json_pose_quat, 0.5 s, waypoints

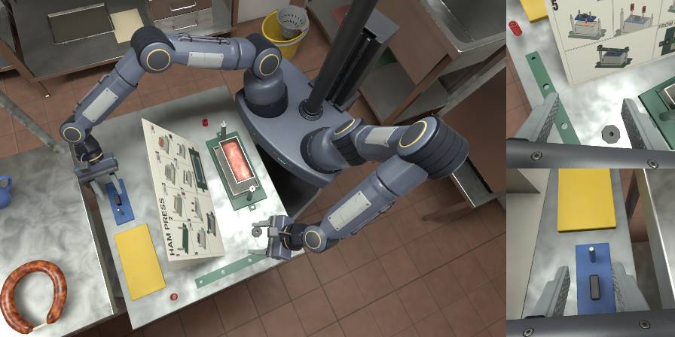R 668 -229 108, 22 61 -76, 94 -35 0, 44. L 449 191 187, 40 -51 -77, -79 -61 0, 66. Base. Camera 617 226 1102, -32 -20 -93, -71 69 10
{"right": {"position": [0.668, -0.229, 0.108], "rotation": [0.197, -0.771, -0.536, -0.281], "gripper": 0.044}, "left": {"position": [0.449, 0.191, 0.187], "rotation": [0.149, 0.844, -0.413, 0.308], "gripper": 0.066}, "base": [0.000, 0.000, 0.000]}

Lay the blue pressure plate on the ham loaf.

{"right": {"position": [0.670, -0.229, 0.029], "rotation": [0.193, -0.774, -0.534, -0.280], "gripper": 0.028}}
